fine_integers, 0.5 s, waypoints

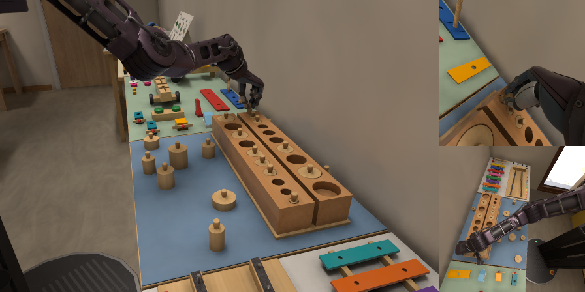R 608 -248 97, 0 -5 -100, 97 -26 1, 5, tips 13 30 105, 20 47 105, 5 47 106, -9 35 49, -18 34 44. Base. Camera -116 -827 423, 64 62 -45, 70 -72 -1
60828,-24759,9651,24641,18899,-458,512,1258,2964,10465,1980,4728,10513,531,4742,10570,-881,3511,4875,-1829,3420,4439,0,0,0

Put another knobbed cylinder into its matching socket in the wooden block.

60842,-24728,8349,24633,18895,-448,0,1211,3752,10241,1933,4396,10404,507,4273,10367,-894,3527,4851,-1800,3419,4436,42,71,4
